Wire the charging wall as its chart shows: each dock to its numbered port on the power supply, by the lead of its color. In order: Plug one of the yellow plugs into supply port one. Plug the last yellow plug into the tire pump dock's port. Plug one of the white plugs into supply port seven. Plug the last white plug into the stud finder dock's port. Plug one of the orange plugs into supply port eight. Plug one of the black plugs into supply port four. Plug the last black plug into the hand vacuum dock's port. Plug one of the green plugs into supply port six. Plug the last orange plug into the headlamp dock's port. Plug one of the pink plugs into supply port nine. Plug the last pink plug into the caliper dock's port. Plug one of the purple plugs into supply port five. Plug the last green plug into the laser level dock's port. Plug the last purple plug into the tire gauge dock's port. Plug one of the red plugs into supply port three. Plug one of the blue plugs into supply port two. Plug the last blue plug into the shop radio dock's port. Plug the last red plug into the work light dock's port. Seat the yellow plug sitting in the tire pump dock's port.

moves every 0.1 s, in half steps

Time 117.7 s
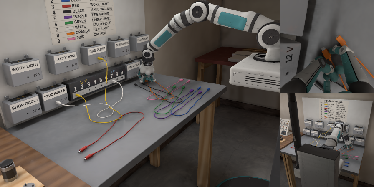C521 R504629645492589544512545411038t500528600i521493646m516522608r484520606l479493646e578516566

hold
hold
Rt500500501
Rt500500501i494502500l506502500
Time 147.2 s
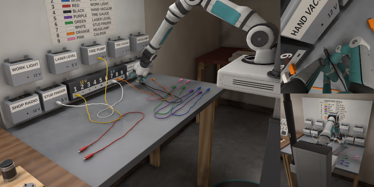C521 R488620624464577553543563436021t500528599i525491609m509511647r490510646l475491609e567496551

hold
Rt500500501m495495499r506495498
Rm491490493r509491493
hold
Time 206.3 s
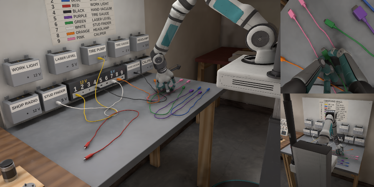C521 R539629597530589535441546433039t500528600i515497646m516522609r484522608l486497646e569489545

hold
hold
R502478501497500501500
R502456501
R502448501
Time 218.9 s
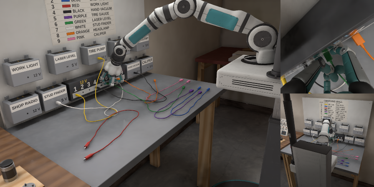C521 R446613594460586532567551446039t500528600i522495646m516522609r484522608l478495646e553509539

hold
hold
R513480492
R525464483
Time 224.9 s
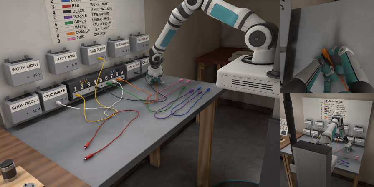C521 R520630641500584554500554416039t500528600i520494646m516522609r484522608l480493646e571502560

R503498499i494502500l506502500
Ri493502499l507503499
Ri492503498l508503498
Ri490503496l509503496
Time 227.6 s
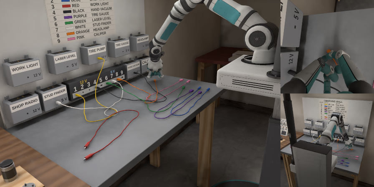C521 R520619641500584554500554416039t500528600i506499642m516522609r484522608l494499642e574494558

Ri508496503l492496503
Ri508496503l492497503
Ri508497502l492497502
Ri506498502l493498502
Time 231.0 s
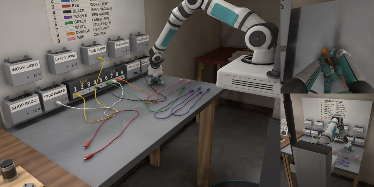C521 R520629640500584554499554416039t500528599i513497646m516522609r484522608l487497646e571501560

Rl509501495
hold
hold
Ri487502493l513503493
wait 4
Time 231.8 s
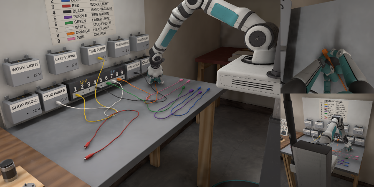C521 R520629640500584554499554416039t500528599i513498646m516522609r484522608l488498646e571501560

hold
hold
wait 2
R504478501
R504456501501500498500
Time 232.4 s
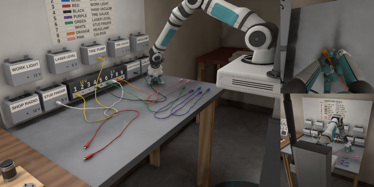C521 R520628640500584554500554416039t500528600i513498645m516522609r484522608l488498646e571500559

R502446501
R503452499
R502470501
R502490501
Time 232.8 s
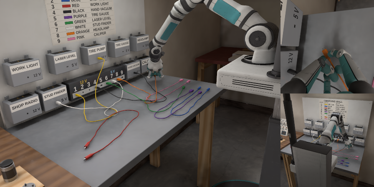C521 R520618640500584554500554416039t500528599i513498645m516522609r484522608l488499646e574494557

hold
hold
R513490492504494501500
R525482483505486504500
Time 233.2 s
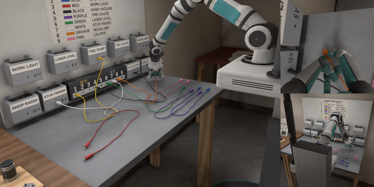C521 R521618639499583555502555417039t500528600i513498645m516522609r484522608l488499646e575493557

R534474475504480506500
R541472473502476507500
R544470470499474508500
R545468467497474509500
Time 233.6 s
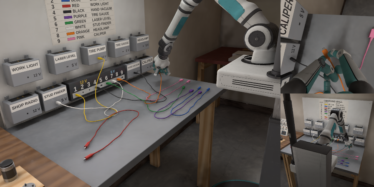C521 R527613635487582556511557419039t500528599i513498645m516522609r484522608l488499646e583482553

R549466466493474508500
R551464467489474507500
R542470470491478508500
R530480479494484506500
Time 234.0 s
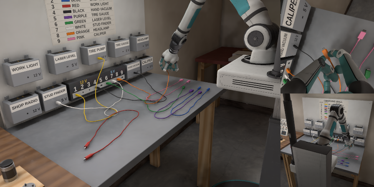C521 R537604626471584546525554419039t500528600i512498645m516522609r484522608l488499646e595472548

R519490487495492503500
hold
R503500499500498500500
hold
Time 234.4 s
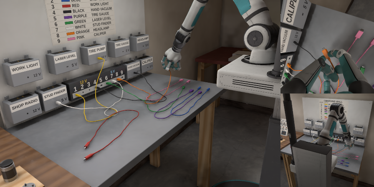C521 R539603625468584543528552419039t500528599i512498645m516522609r484522608l488499646e598470548

R503498499
hold
hold
hold
R501500498
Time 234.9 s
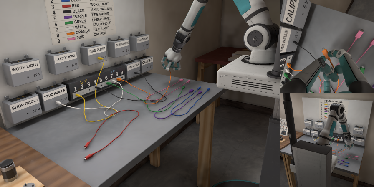C521 R539603625468584543528552419039t500528600i512498645m516522609r484522608l488499646e598470548

hold
hold
R505492497499498502500
R508484496499494504500
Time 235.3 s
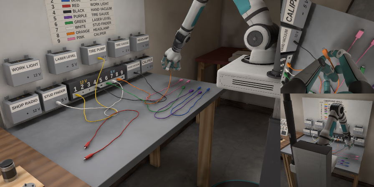C521 R539603624467584543528552419039t500528599i512498645m516522609r484522608l488499646e598470547

R509482497499492504500
R508484496499492504500
R505488497
R505494497499498502500
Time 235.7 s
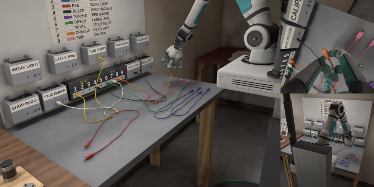C521 R540600624463584540531552420039t500528600i512498645m516522609r484522608l487499646e601468546

hold
hold
hold
R503498499 B501502500
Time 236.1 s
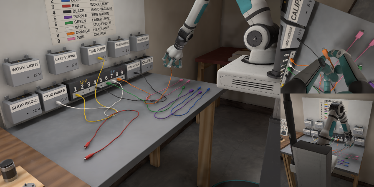C521 R541599624463584540531552420039t500528600i512498645m516522609r484522608l487499646e601468546

B503509500
B506520500
B509531500
B512540500
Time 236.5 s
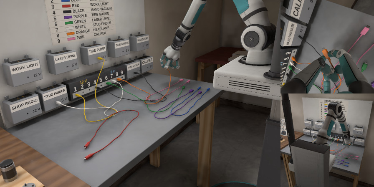C521 R534599619463584540531552420039t500528599i512498645m516522609r484522608l488499646e594468541

B515548500
B517555500
B518559499
R501498498 B519561499
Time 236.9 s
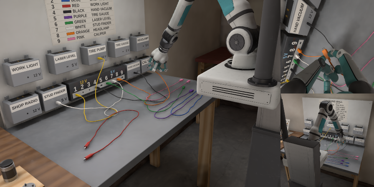C521 R513600606463584540531552420039t500528600i513498645m516522609r484522608l488499646e574468528

B519561500
B518559500
B517556500
B515551500
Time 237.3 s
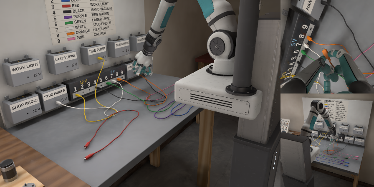C521 R490599590463584540531552420039t500528599i513498645m516522609r484522608l488499646e551468513

B513543500
B511534500
B508524500
B504513500
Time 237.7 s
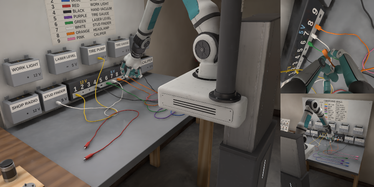C521 R476599581463584540531552420039t500528600i513498645m516522609r484522608l488499646e537468504

hold
hold
hold
hold
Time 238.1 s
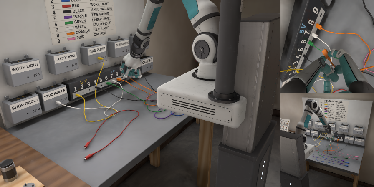C521 R476599581463584540531552420039t500528599i513498645m516522609r484522608l488499646e536468503

hold
hold
hold
hold
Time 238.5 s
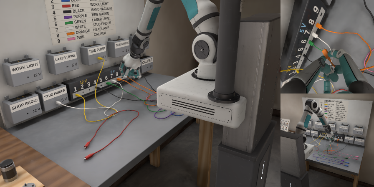C521 R475599581463584540531552420039t500528600i513498645m516522609r484522608l488499646e536468503

R518486516501498503500
R537472535503496505500
R554462552503494505500
R565456564503492505500
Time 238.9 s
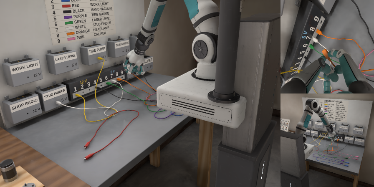C521 R482594588460582540532554422039t500528599i513498645m516522609r484522608l488499646e541467504

R571458570503490503500
R573460573504490501500
R571464572504490501500
R571466572506488500500
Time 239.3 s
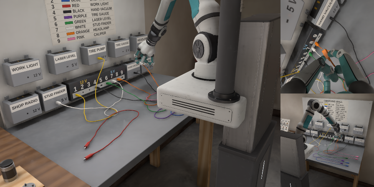C521 R497586604455580539537556426039t500528600i513498645m516522609r484522608l488499646e549467508

R572468575507486498500
R572468575505486497500
R572468575506486496500
R572468575506486494500
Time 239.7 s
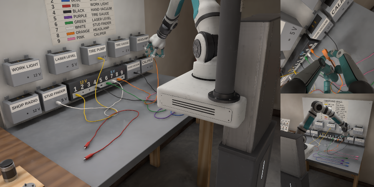C521 R513579621453580537546558433039t500528600i513498645m516522609r484522608l488499646e556470515

R572468575507486492500
R568468575508484490500
R552470578508484490500
R532474582506486489500
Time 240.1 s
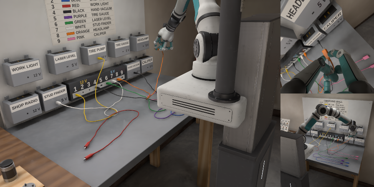C521 R527572639454581535558558442039t500528599i512499645m516522609r484522608l487499646e561478524

R493482578504490493500
R458490568503496497500
R441498556
R440502547503500499500
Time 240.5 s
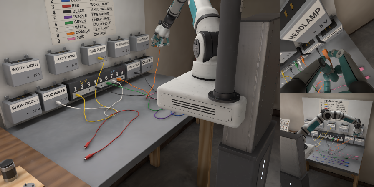C521 R521571655455583534563556446039t500528600i512499645m516522609r484522608l487499646e557490536

R452506537
R464508526
R481502513
hold
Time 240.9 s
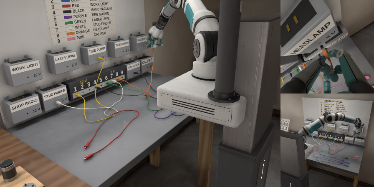C521 R513573661456583534563556446039t500528599i512499645m516522609r484522608l487499646e554499541

R501496496
hold
hold
hold
hold
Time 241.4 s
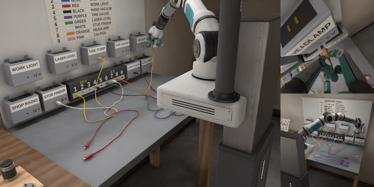C521 R513573661455582535563557447039t500528599i512499645m516522609r484522608l487499646e554498541

R499496496
hold
hold
hold
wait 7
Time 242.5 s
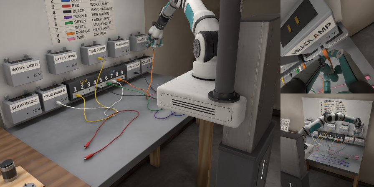C521 R513572661455582535563557447039t500528599i512499645m516522609r484522608l487499646e554498540

hold
hold
R493496502501496496500
R485496508503492492500
R485496508
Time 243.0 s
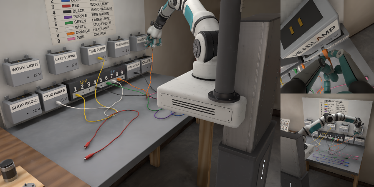C521 R510572663457584534566555449039t500528600i512499645m516522609r484522608l487499646e552500542

R490496505
R492496504
R495496503
R496498501
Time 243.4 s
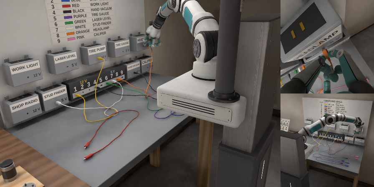C521 R509572664457584534567555449039t500528599i512499645m516522609r484522608l487499646e552503543

R496496501
R494498500
R493498502
R493496502
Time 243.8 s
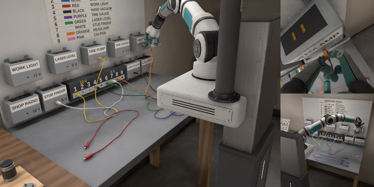C521 R508572665457584534567555449039t500528600i512501645m516522609r484522608l487501646e551505544

R491496501
R492498504
R494498504
R493496502
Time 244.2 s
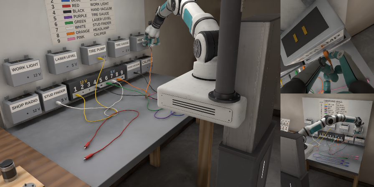C521 R508572665457584534567555449039t500528599i511503644m516522609r484522608l486503645e551506544

R491492501
R493496502
R495504503
R495508503
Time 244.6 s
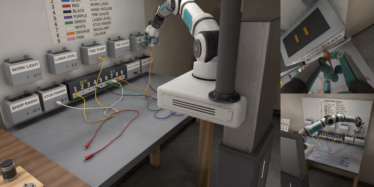C521 R507571665457584534567555449039t500528599i511504643m516522609r484522608l486504645e550507544

R493508502
R493502502
R495496503
R495494503
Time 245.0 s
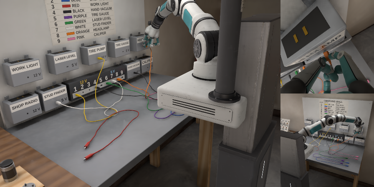C521 R507572665457584534567555449039t500528600i511505643m516522609r484522608l486504645e550507544

hold
hold
hold
R495500503
hold
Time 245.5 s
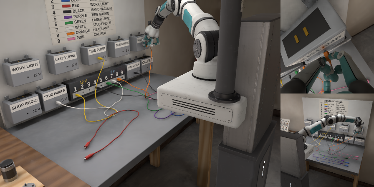C521 R507572665457584534567555449039t500528599i511505643m516522609r484522608l486504645e550507544

hold
R495496503
R494492504
R494496504
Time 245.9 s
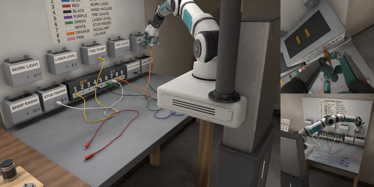C521 R507571666457584534567555449039t500528600i511505643m516522609r484522608l486504645e550507545

R497504503
R495510503
R495510503502500501500
R495502503
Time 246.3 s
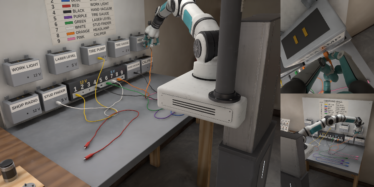C521 R507572666457584534567555449039t500528599i511505643m516522609r484522608l486505645e550508545

R494496504
R494492504
R496494505
R495498503
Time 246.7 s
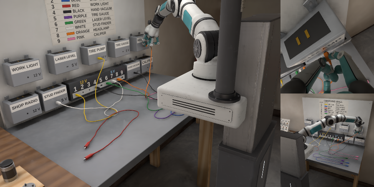C521 R507571666457584534567555449039t500528600i511505643m516522609r484522608l486505645e550508545

R495504503
R495508503
R494508504
R494502504
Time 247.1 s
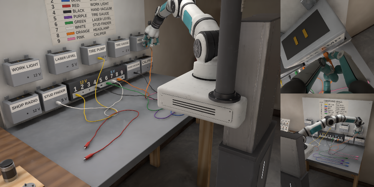C521 R507572667457584534567555449039t500528599i511503644m516522609r484522608l486504645e550509545

R493496502
R494492500
R494492500
hold
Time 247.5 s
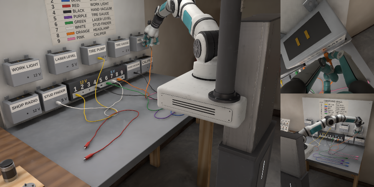C521 R506571667457584534567555449039t500528600i511503644m516522609r484522608l486504645e550509545

R496502501
R496506501
R494506500
R494500500
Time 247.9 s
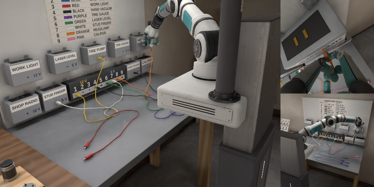C521 R506572667457584534567555449039t500528599i511504644m516522609r484522608l486505645e550509545

R495496503
hold
hold
R496498501
hold
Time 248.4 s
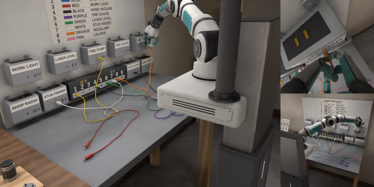C521 R506572667457584534567555449039t500528600i511504644m516522609r484522608l486505645e550509545

hold
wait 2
R494494500
R492492499
R494496500
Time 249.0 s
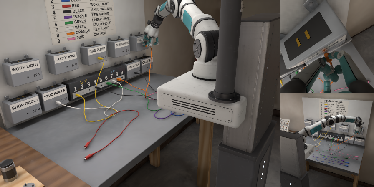C521 R506571667457584534567555449039t500528599i511504644m516522609r484522608l486505645e550509545

R496502501
R496506501
R494506500
R493502502
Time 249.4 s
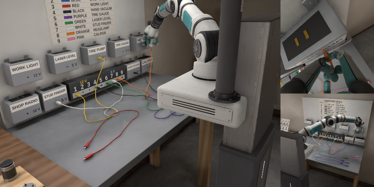C521 R506572667457584534567555449039t500528600i511504643m516522609r484522608l486505645e550509545

R495496503
R495492503
R495492503
R495498503
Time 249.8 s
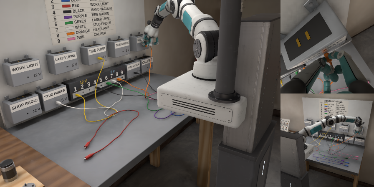C521 R506571667457584534567555449039t500528599i511504643m516522609r484522608l486505645e550509545

R495502503
R495506503
R495506503
R493502502
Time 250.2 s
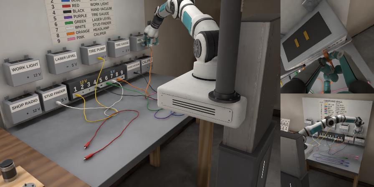C521 R506572667457584534567555449039t500528600i511504643m516522609r484522608l486505645e550510546

R494496500
hold
hold
hold
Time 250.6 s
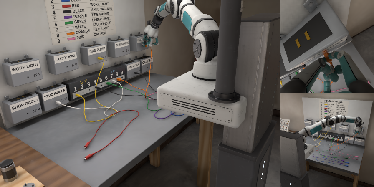C521 R506572667457584534567555450039t500528599i511504644m516522609r484522608l486505645e550510546

hold
R501500496
R504502493
R504500495
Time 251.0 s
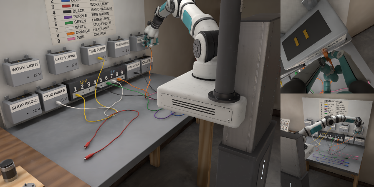C521 R506572667457584534567555450039t500528600i511502644m516522609r484522608l487502646e550508545

R501498496
hold
hold
Ri506498500l494498500
hold
